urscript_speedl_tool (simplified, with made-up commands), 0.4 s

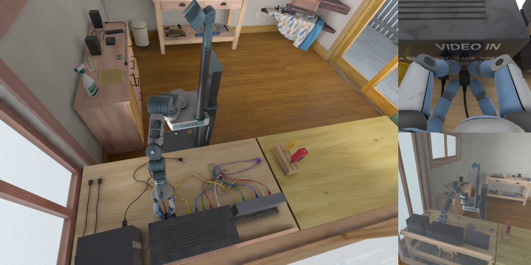R -104 995 181, 18 63 -76, -79 56 27, 29, tips 0 -23 156, 20 0 155, 0 25 157, -25 0 157. Base. Camera 1083, 5 82 57, 100 -7 0

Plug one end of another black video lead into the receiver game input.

speedl(in_tool([0.005, -0.007, 0.012, 0.00, 0.00, 0.00]), a=5)
rq_move(233)
set_thumb([0.000, 0.000, 0.000])
set_index([0.000, 0.000, 0.000])
set_middle([0.000, 0.000, 0.000])
set_ring([0.000, 0.000, 0.000])
set_base([0.000, 0.000, 0.000])
